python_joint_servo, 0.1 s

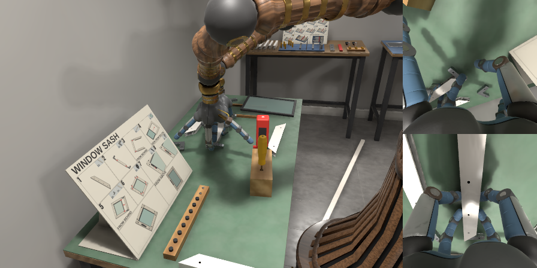R joints 6 74 -108 71 80 -69 -82, 691 93 26, 0 -1 -100, -87 49 -1, 51, tips 0 -36 177, 35 3 178, 3 35 177, -35 -2 177. L joints 54 89 -122 109 78 -56 -14, 608 290 78, 3 -7 -100, -32 95 -7, 36, tips 0 28 179, 146 0 158, 0 -28 179, -145 0 159. Torso joints 467. Base. Camera 83 1179 653, 48 -75 -46, -85 -52 -6
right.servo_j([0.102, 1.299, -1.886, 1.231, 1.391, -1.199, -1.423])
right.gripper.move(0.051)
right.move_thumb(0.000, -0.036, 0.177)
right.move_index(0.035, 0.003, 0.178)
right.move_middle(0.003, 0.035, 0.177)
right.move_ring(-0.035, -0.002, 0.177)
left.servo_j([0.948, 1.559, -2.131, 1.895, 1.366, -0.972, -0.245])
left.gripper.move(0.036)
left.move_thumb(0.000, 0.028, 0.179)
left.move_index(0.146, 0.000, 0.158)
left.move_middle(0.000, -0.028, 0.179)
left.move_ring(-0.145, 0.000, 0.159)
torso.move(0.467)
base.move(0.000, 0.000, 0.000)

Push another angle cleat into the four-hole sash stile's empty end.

right.servo_j([0.077, 1.287, -1.873, 1.178, 1.401, -1.193, -1.410])
right.gripper.move(0.036)
right.move_thumb(0.002, -0.023, 0.172)
right.move_index(0.016, -0.011, 0.168)
right.move_middle(-0.011, 0.018, 0.169)
right.move_ring(-0.019, 0.011, 0.170)
left.servo_j([0.919, 1.586, -2.140, 1.892, 1.381, -1.025, -0.225])
left.move_ring(-0.145, 0.000, 0.158)
